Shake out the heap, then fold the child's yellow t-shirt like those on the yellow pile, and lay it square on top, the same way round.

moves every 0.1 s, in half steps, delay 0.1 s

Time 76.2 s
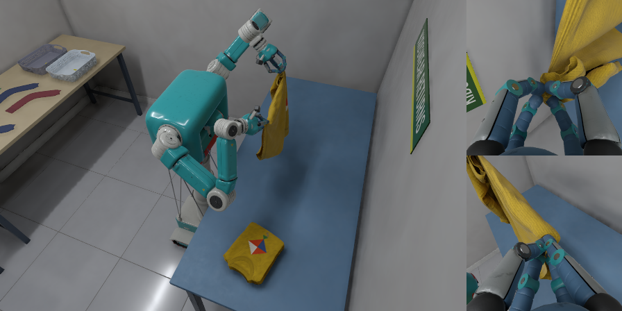C548 R519714478572541557505578438000t500498624i506500628m500510629r495500628e474758419 L542691536565572474427550453005t500510619i506500619m500491619r493500619e522675617

R494492490492502498500 L498518498502500504500
R492492488490502498500 L496524496502500506500
R490490484486500496500 L496530494502500506500
R490488482484500496500 L496534494502502506500
R490488480484502496500 L496536494504502508500
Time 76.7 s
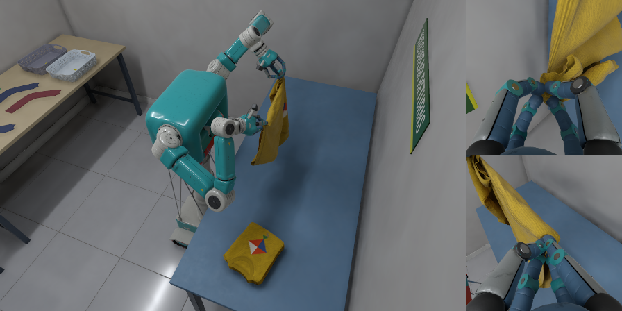C548 R517713474573544552506572431000t500498623i506500628m500510629r495500628e473754416 L542698535562575475425547454005t500510619i506500619m500491619r493500619e524676616

R490488480482502496500 L494538494504500510500
R488488478482500496500 L494538494504500508500
R488488480484500496500 L496536494504500508500e506506494
R490490482486502496500e486482478 L496530494502500506500
R492492486488502496500e482480476 L496524496502500506500
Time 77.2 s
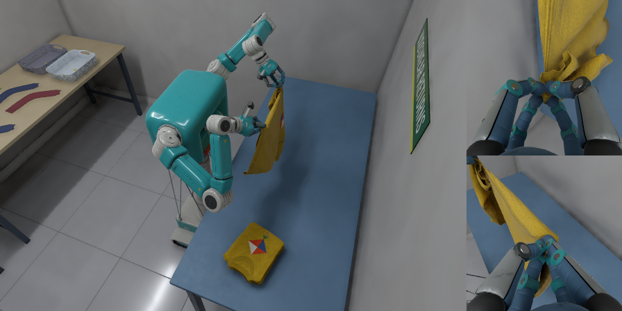C548 R515710468575549544508560420000t500498623i506500628m500510629r495500628e471748412 L541709533556580478421543456005t500510619i506500619m500491619r493500619e526679615

R494492488490500498500e482480478 L496520498
R494492492494500498500e488486486 L496514498502500504500
R496494494496500498500 L498510498
L498506500
R498496500498500500500
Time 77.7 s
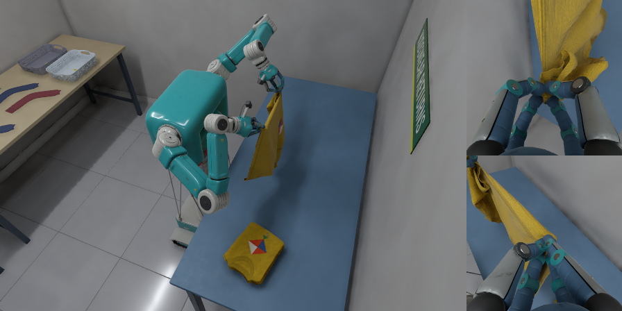C548 R514709465576550541509554416000t500498623i506500628m500510629r495500628e468744407 L541714532553582479420541457005t500510619i506500619m500491619r493500619e528680613

hold
hold
hold
R498498500
hold
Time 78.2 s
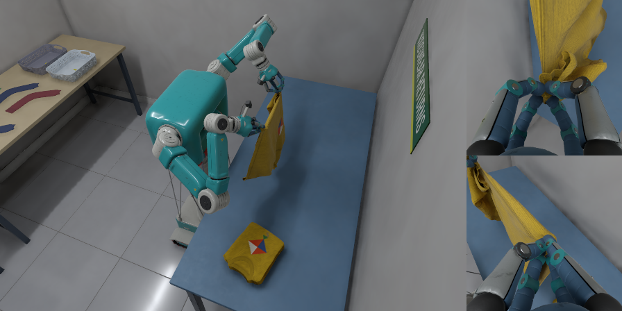C548 R514709465576550540509553416000t500498623i506500628m500510629r495500628e468743407 L540714532553582479420541457005t500510619i506500619m500491619r493500619e528680613

hold
hold
hold
hold
hold
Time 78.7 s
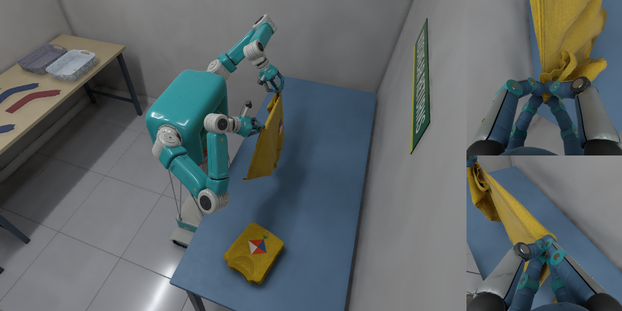C548 R514709465576550540509553416000t500498623i506500628m500510629r495500628e468743407 L540714532553582479420541457005t500510619i506500619m500491619r493500619e528680614

hold
hold
hold
hold
hold
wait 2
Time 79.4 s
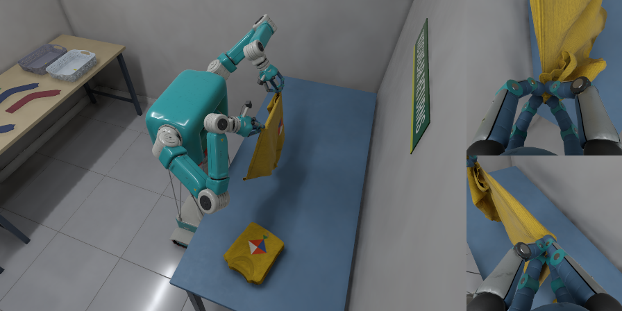C548 R514709465576550540509554416000t500498623i506500628m500510629r495500628e468743407 L540714532553582479420541457005t500510619i506500619m500491619r493500619e528680614

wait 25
R530426490 L530424486
R558364482 L556362476
R544396488 L542396484
R508476498 L508476498
R466566512 L466566512e504514524
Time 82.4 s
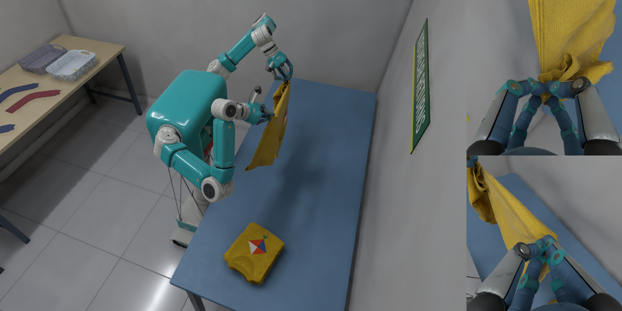C548 R522691463576551541509554416000t500498624i506500628m500510629r495500628e473728410 L549696529552582479419540457005t500510619i506500619m500491619r493500619e526676608

R440622522 L442622524e510526538
R454594518 L456594522e510522526
R488518506 L488520506e502504506
R530430490 L528430488e492484484
R556372478 L554370476e486470464
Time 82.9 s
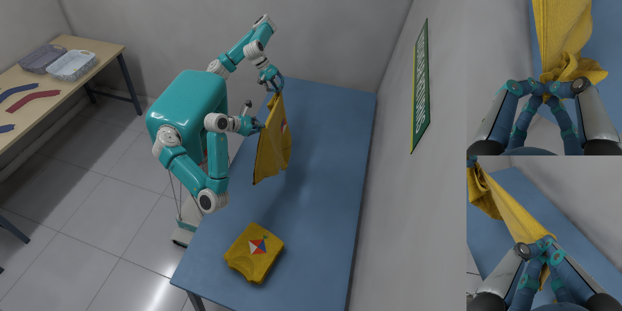C548 R514708466577550540509554416000t500498624i506500628m500510629r495500628e468742407 L541713532553582479420541457005t500510619i506500619m500491619r493500619e528680613

R540400484 L540400484
R506474496 L506474498
R466566512 L466566514
R440624522 L444624524
R454592518 L458594518
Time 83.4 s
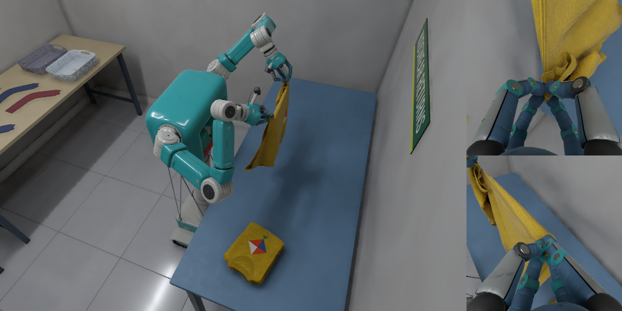C548 R520697464576551540509554416000t500498624i506500628m500510629r495500628e471733409 L546702530553582479419541457005t500510619i506500619m500491619r493500619e527677610

R482530506 L482532508
hold
hold
hold
R498498502
